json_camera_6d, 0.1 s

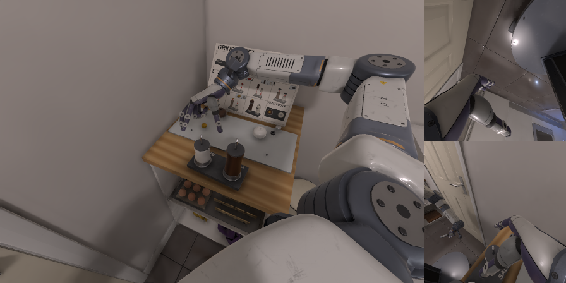R -34 -43 541, -5 98 17, -100 -6 6, 96, tips 15 -12 123, 23 102 126, 7 105 126, -9 40 65, -22 39 59. L -213 680 500, 57 72 -39, 48 -68 -55, 96, tips 15 12 123, 21 -106 124, 4 -106 125, -13 -107 122, -28 -104 102. Base. Head -37 47. Camera 1412, 0 -68 -73
{"right": {"position": [-0.034, -0.043, 0.541], "rotation": [-0.069, 0.167, -0.984, -0.996, -0.063, 0.060], "gripper": 0.096, "thumb": [0.015, -0.012, 0.123], "index": [0.023, 0.102, 0.126], "middle": [0.007, 0.105, 0.126], "ring": [-0.009, 0.040, 0.065], "little": [-0.022, 0.039, 0.059]}, "left": {"position": [-0.213, 0.680, 0.500], "rotation": [0.667, -0.126, 0.734, 0.481, -0.679, -0.554], "gripper": 0.096, "thumb": [0.015, 0.012, 0.123], "index": [0.021, -0.106, 0.124], "middle": [0.004, -0.106, 0.125], "ring": [-0.013, -0.107, 0.122], "little": [-0.028, -0.104, 0.102]}, "base": [0.000, 0.000, 0.000], "head": [-0.645, 0.820]}

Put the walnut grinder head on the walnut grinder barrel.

{"right": {"position": [-0.030, -0.051, 0.556], "rotation": [-0.072, 0.201, -0.977, -0.996, -0.062, 0.061], "gripper": 0.076, "thumb": [0.015, 0.004, 0.124], "index": [0.023, 0.092, 0.126], "middle": [0.007, 0.094, 0.126], "ring": [-0.009, 0.040, 0.065], "little": [-0.021, 0.039, 0.059]}, "left": {"position": [-0.213, 0.680, 0.500], "rotation": [0.667, -0.126, 0.734, 0.481, -0.679, -0.554], "gripper": 0.096, "thumb": [0.015, 0.012, 0.123], "index": [0.021, -0.106, 0.124], "middle": [0.004, -0.106, 0.125], "ring": [-0.013, -0.107, 0.122], "little": [-0.028, -0.104, 0.102]}, "base": [0.000, 0.000, 0.000], "head": [-0.645, 0.820]}
